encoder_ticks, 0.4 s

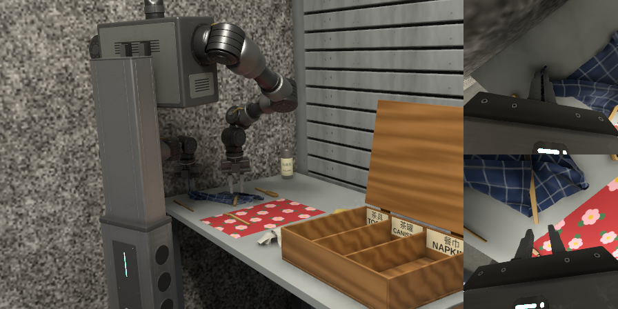R joints 61 4 -107 86 -68 -27 132, 387 -40 69, 0 0 -100, 63 -78 0, 30. L joints -3 5 -18 97 6 -88 31, 397 205 27, 10 4 -99, 34 -94 0, 3. Torso joints 944. Base. Camera -1255 -1229 639, 79 58 -21, 58 -81 -6
2743,2098,827,3021,1272,1737,3544,30,2012,2103,1847,3153,2121,1048,2405,3,944,0,0,2048

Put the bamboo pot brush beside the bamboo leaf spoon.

2748,2028,858,2871,1274,1786,3537,30,2012,2104,1846,3153,2121,1049,2406,6,944,0,0,2048
